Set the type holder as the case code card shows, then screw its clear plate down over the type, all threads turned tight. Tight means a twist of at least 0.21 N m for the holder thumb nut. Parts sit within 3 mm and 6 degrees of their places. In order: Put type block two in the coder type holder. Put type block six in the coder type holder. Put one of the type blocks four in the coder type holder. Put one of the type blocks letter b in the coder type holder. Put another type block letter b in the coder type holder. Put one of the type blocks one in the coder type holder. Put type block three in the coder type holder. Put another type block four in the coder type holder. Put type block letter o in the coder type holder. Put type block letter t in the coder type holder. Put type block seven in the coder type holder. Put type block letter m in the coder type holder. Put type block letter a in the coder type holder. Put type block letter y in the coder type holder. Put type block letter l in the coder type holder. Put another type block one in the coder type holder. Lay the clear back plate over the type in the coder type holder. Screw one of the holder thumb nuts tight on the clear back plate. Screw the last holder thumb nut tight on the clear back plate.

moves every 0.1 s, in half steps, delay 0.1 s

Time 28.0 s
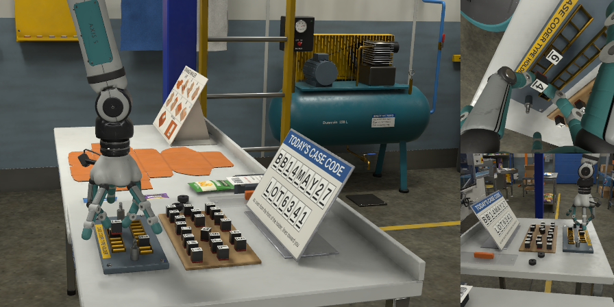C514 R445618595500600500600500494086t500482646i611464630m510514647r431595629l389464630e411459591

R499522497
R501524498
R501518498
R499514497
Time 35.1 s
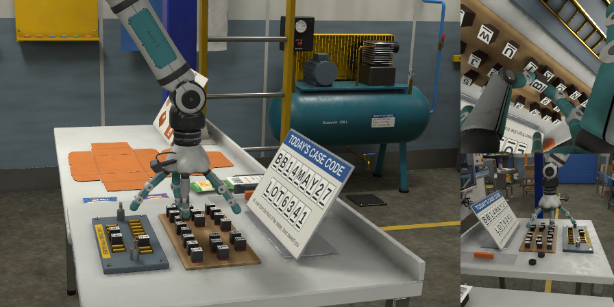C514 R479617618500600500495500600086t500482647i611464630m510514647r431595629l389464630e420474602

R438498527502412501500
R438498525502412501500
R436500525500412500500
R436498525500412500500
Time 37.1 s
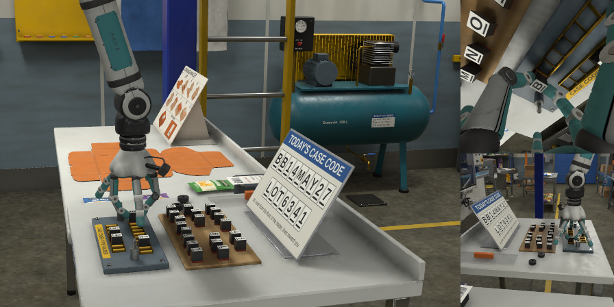C514 R449624630500600500400500506086t500482647i611464630m510514646r431595629l389464630e412468613

R499504497
R499502497
R499500497
hold
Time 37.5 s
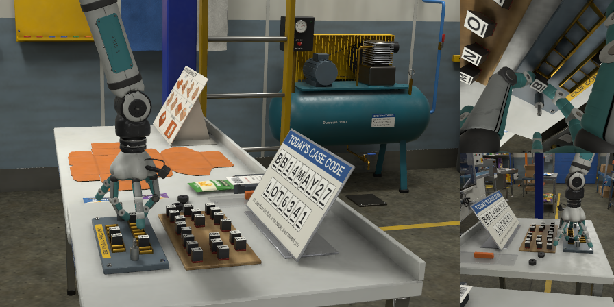C514 R449625630500600500400500506086t500481647i611464630m510514646r431595629l389464630e412469614

hold
Rt500489500m504506500
Rt500489498
Rt500490497m504506500
Rt500497500
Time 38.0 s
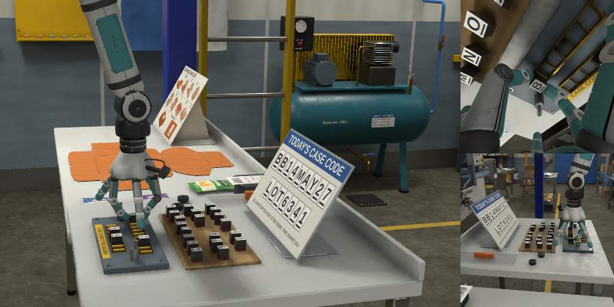C514 R449625630500600500400500506093t500474646i611464630m512517646r431595629l389464630e412469614

Rt500503502m500500501
Rt500505502
hold
hold
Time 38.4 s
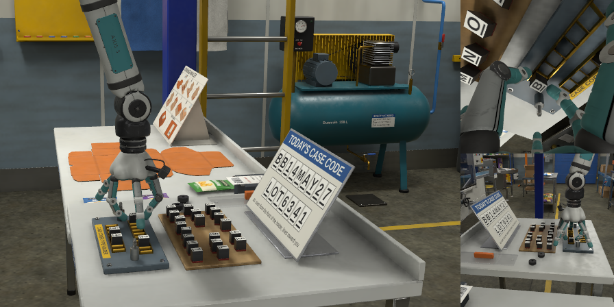C514 R449625630500600500400500506096t500474647i611464630m513519647r431595629l389464630e412469614

hold
R499484497
R504468495
R525466483498502499500
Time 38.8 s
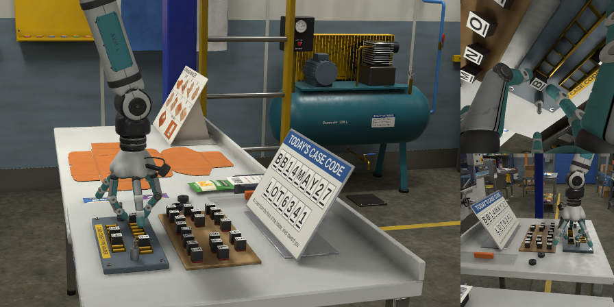C514 R449623630500600500400500506094t500475647i611464630m513519647r431595629l389464630e412468614

R551474469498504499500
R574486458500506500500
R587494450500506500500
R591496445500506500500
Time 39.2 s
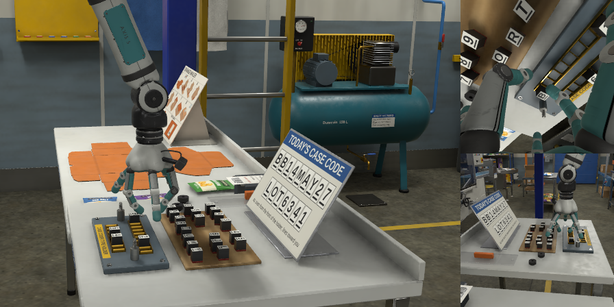C514 R462619624500600499400500509094t500475647i611464630m513519647r431595629l389464630e413467608

R591498445500508500500
R590498447501508498500
R590498449501508498500
R580498454499506497500
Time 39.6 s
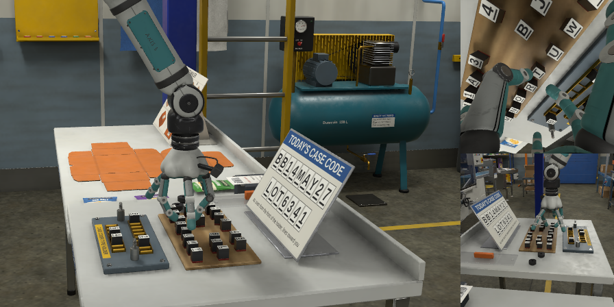C514 R482619612500600500401500514094t500475647i611464630m513519647r431595629l389464630e420474600

R566500462498506499500
R545504473
R527508484501502498500
R509506493
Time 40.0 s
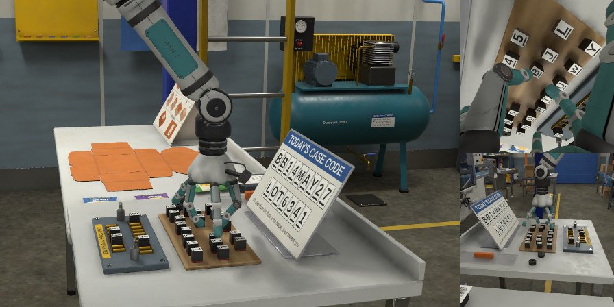C514 R495620605499600499402499518094t500475647i611464630m513519647r431595629l389464630e425482596

hold
R498498499
hold
R498500499
R497512501
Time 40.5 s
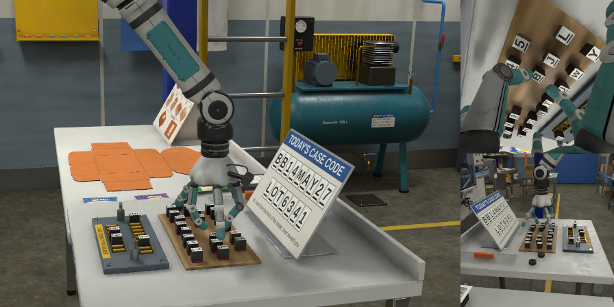C514 R496620605500600500402500518094t500475647i611464630m513519647r431595629l389464630e426483595

R499522504
R499524502
R500520500
R499514497
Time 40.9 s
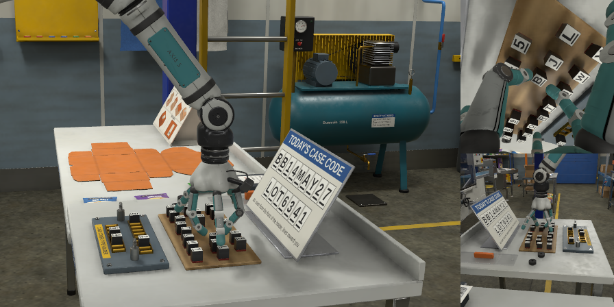C514 R496624605500600500402500518094t500475647i611464630m513519647r431595629l389464630e427486596

R498508499
hold
R498500499
hold
